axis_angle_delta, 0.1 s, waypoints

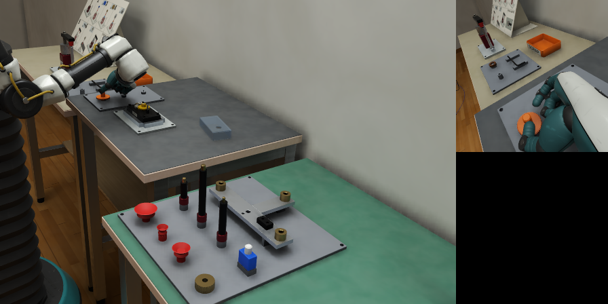R 420 -85 36, -39 62 -68, 85 53 0, 14, tips 17 27 106, 17 67 108, 7 43 74, -10 40 66, -21 39 60. Base. Camera -303 -1439 567, 61 65 -44, 74 -67 5

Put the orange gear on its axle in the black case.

position: -0.6 1.0 -1.4; rotation: -0.97 -0.18 0.16 0.1; gripper: 1.5; thumb: 0.0 0.0 0.0; index: 0.0 0.0 0.0; middle: 0.0 0.0 0.0; little: 0.1 0.0 0.0
base: 0.0 0.0 0.0
